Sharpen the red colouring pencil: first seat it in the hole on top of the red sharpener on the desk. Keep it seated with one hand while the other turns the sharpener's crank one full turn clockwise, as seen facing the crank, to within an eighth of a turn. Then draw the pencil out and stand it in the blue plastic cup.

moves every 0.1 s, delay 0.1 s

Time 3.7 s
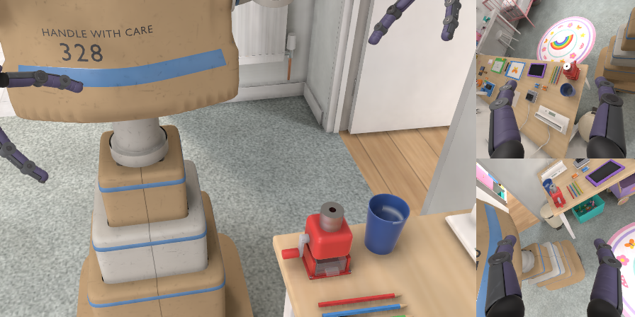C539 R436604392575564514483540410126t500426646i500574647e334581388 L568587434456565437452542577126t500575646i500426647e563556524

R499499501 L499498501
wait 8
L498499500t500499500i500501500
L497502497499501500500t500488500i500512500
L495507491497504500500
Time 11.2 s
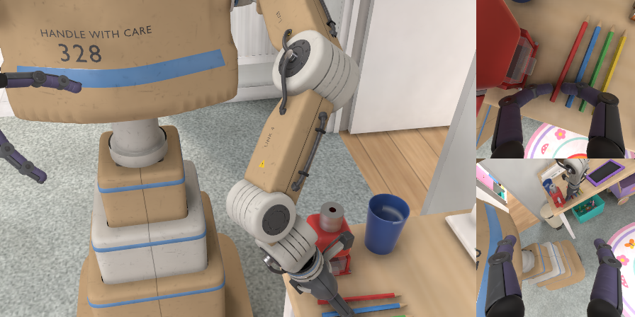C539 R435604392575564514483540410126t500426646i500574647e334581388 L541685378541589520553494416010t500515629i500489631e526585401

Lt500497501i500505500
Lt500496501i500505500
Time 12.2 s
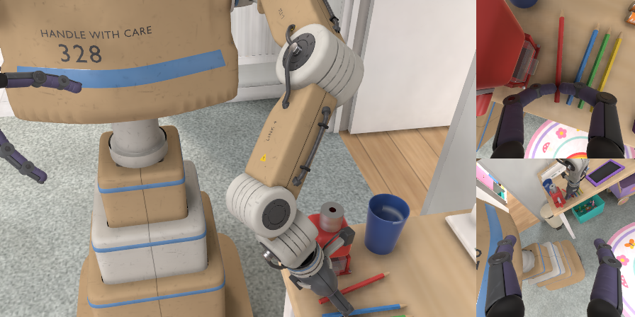C539 R435604392575564514483540410126t500426646i500574647e334580388 L541682378540589520553495415003t500513630i500494630e527583401

L500475502
L500480502
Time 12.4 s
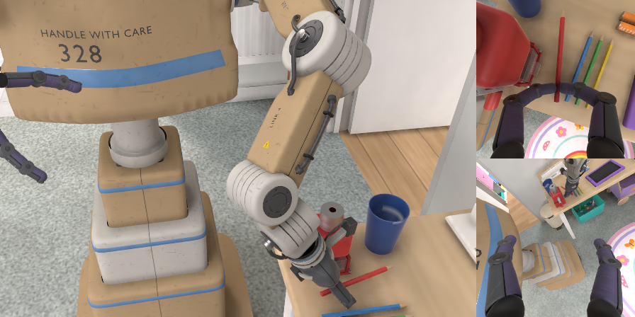C539 R435604392575564514483540410126t500426646i500574647e334580388 L541676378540589520553495415003t500513630i500494631e529579401

L501489501t500497498
hold
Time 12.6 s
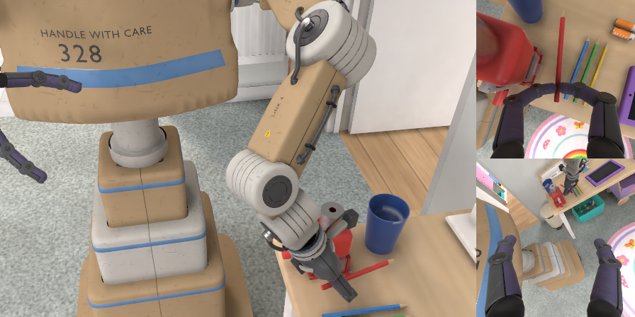C539 R435604392575564514483540410126t500426646i500574647e334580388 L541673379540589520553495415002t500513630i500494631e530575401

hold
hold
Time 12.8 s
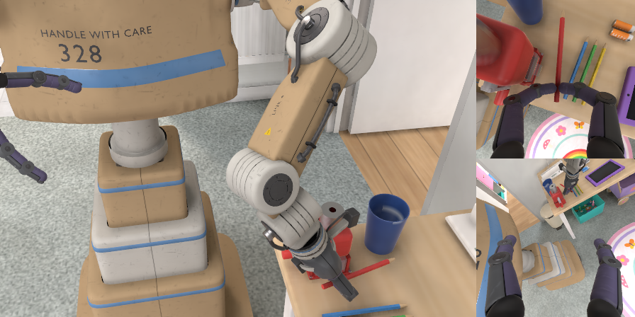C539 R435604392575564514483540410126t500426646i500574647e334580388 L541672378540589520553496415002t500513630i500494631e530575401

R503501501503502500500t500505500i500494500 L501493501499500502500
R507504501507505500500t500512500i500488500 L501484500498500504500
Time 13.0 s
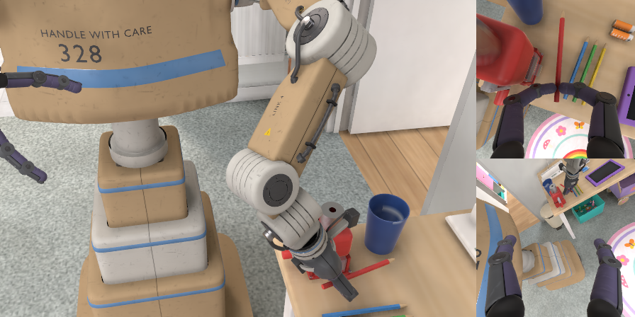C539 R435604392575564514483540410126t500426646i500574647e334580388 L541672378540589520553496415002t500513630i500494631e530575401

R513510501515510501500 L502470498496500509500
R518515501522515501500t500510499i500490499 L503457496493499513500
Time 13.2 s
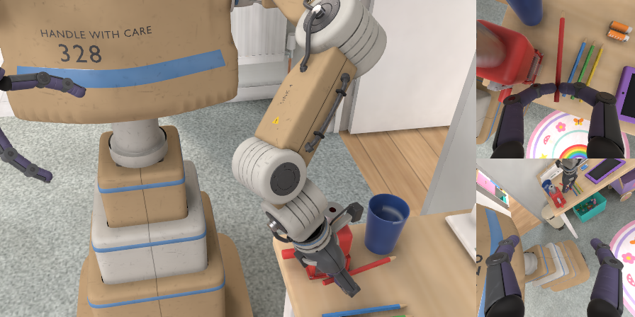C539 R437605392576563515478547414115t500434647i500565647e334582387 L541668378536591518553496415002t500513630i500494631e533572402

R521517501524517501500t500507500i500489500 L503451495492499515500t500496498i500505497
R521517501525518501500t500506500i500489500 L503448495493499516500t500496497i500506496
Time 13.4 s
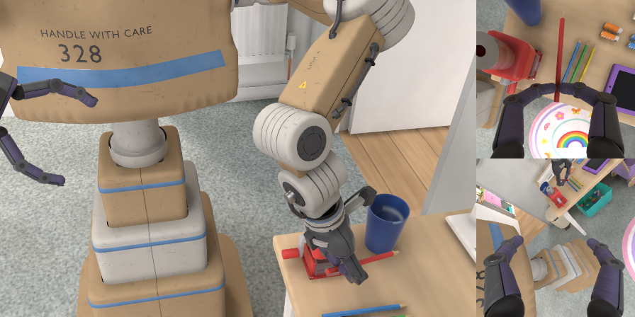C539 R441609392577561518468561427104t500439646i500560647e337585386 L541658376527596513554496416002t500513630i500494631e542564405

R521518500525518502500t500505500i500488500 L503450497493500517500t500495497i500507496
R521518500525518501500t500506500i500489500 L502453500492500518500i500508495
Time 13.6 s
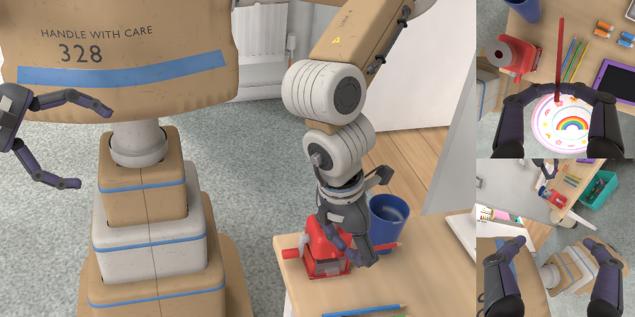C539 R446613392579559519459573445093t500443646i500553647e340589385 L541648375515599507554498416002t500512630i500494631e550556412

R521519501525518501500t500507500i500488500 L502457507490499520500t500494496i500509494
R522519502525517501500t500508500i500488500 L502461513489499523500
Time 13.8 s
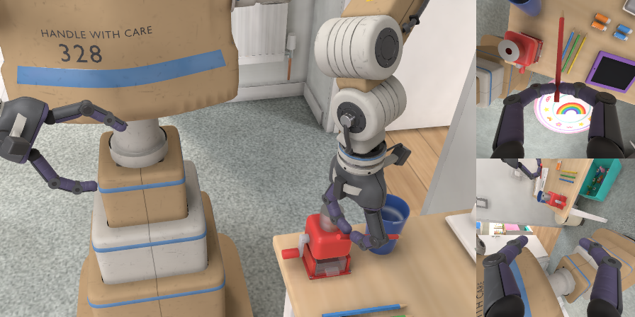C539 R451617391580556520452581466083t500446646i500546647e343594384 L541638375501600500554499416002t500512630i500494631e559551419

R523520502525517501500t500508500i500488500 L502464517488500525500t500493496i500510494
R524522501526518501500t500508500i500488500 L501464518488500526500
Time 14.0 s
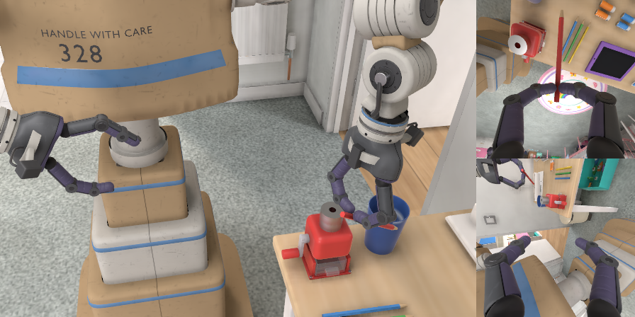C539 R456622392582553520448585487071t500451646i500539647e346599384 L541630378485598491555501416002t500512629i500494631e569550431

R524523501526519501500t500508500i500488500 L500466519488500526500
R524522501525518501500t500508500i500488500 L500471519489500525500
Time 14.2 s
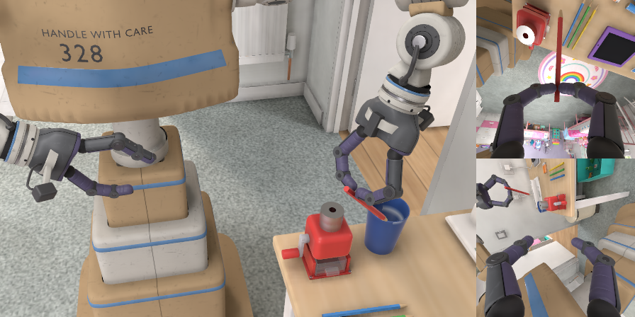C539 R461627392584551519447584511060t500456646i500533647e350605385 L541622381467592482554503416002t500512630i500494631e578553444

R524522501525518501500t500511500i500495500 L499481522489500525500
R524523501525518501500t500512500i500495500 L499491525488499526500
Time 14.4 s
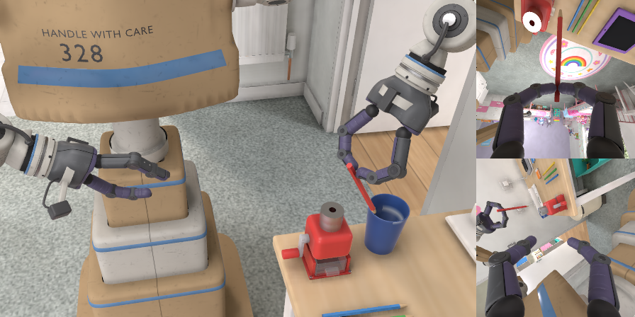C539 R467632392586548518449579534048t500461646i500526647e354611386 L541617385451583474554505416002t500512630i500494631e584559455

R528527502525518501500t500512500 L499498527488499526500
R532531503525518501500t500502500 L498501527489500525500
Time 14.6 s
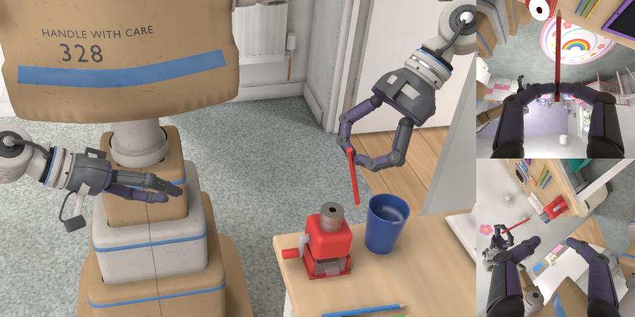C539 R472637392587546515454570555039t500469646i500524647e358616388 L540615390437570466553507416002t500512630i500494631e587567468

R537535503525518501500t500509497i500484495 L498503525492501519500
R540538504525518501500t500505500i500499500 L498504522495500512500
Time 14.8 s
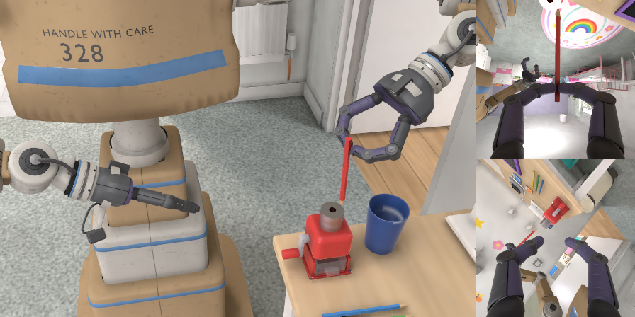C539 R480645392589544512461557573034t500472646i500523647e363622392 L540615396426555461552510415002t500512630i500494631e588575479

R541540504525518502500t500510498i500489496 L498503515497500506500i500509495
R541540504525518502500t500501501i500507502 L498502509t500496498i500506498
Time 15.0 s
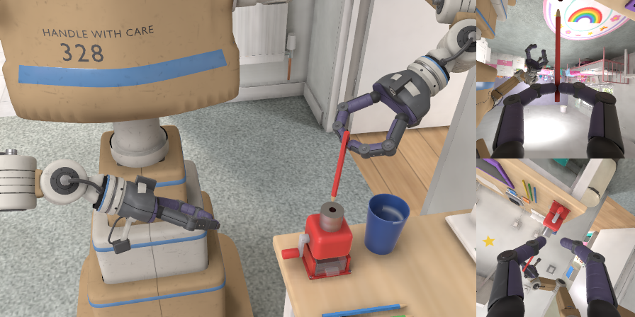C539 R489653393589544510471541586022t500477645i500516645e371629396 L540616400422548460551511415002t500512630i500493631e587579485

R542540505525519501500 L498501504500501501500t500497498i500505498
R538536504523517501500
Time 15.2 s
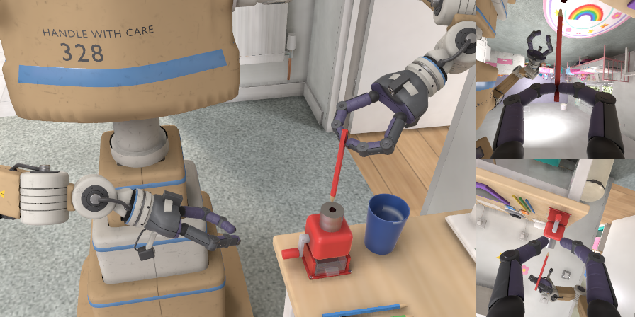C539 R499662394590544507482523596020t500479645i500516645e379634401 L539617401422547459551510414002t500512630i500493632e586580488

R529528503517513501500
R517515502509509501500 L499498501
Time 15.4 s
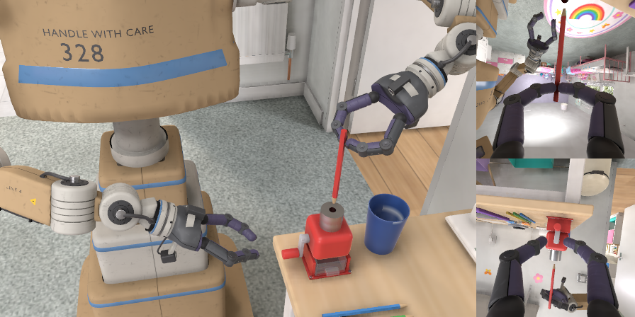C539 R507670395590544504493506600027t500478646i500521646e388637407 L539617401421547460550511414002t500512629i500493632e586580488

R507506501504505500500
hold
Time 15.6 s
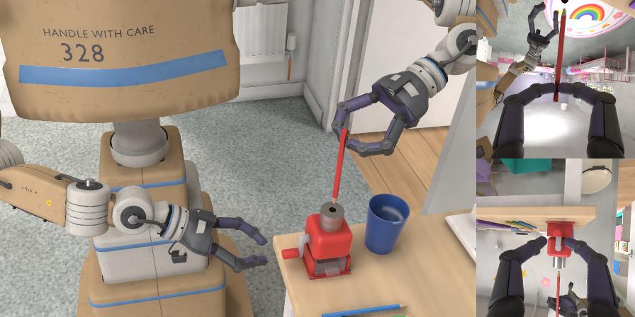C539 R510673395590544502498500600027t500478646i500522647e393638410 L540617401421547460550511414002t500512629i500493632e586580488

R499498500500500500500
hold
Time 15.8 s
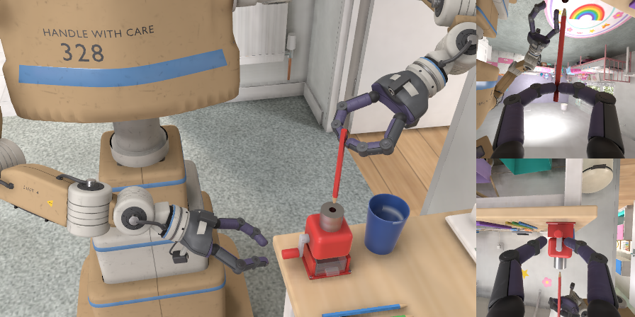C539 R510673395590544501499500600027t500478646i500522647e393638411 L539617401421547460550511414002t500512629i500493632e586580487

hold
hold
hold
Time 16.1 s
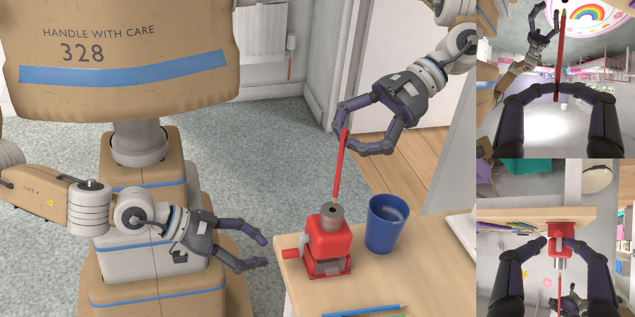C539 R510673395590544501499500600027t500478646i500522647e393638410 L539617401421547460550511414002t500512629i500493632e586580487

R499498501 L498499501
R498497501 L497498500
hold
